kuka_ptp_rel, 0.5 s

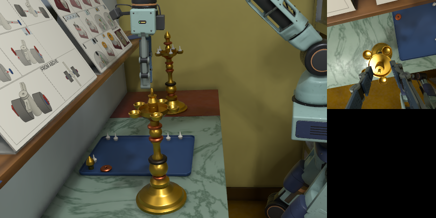R joints -9 41 60 64 -37 89 44, 478 365 383, 5 2 -100, 28 -96 -1, 47. Torso joints 365. Base. Camera 111 1185 630, 34 -87 -36, -94 -34 -7

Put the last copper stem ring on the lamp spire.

PTP_REL {A1 18.02, A2 -2.65, A3 5.66, A4 15.70, A5 -4.98, A6 -21.76, A7 -17.34}
GRIP(46.8)
